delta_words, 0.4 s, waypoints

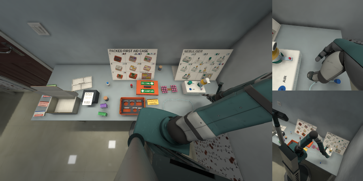R 556 681 247, -15 83 53, 87 37 -33, 22, tips 15 21 124, 15 72 125, 6 43 75. Base. Camera 822, 0 92 40, 100 0 0

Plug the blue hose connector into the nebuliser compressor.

R left 2 down 16 near 28 tipnear 3 cw 19 tipleft 17 open 1t500500500i500500500m500500500 B500500500
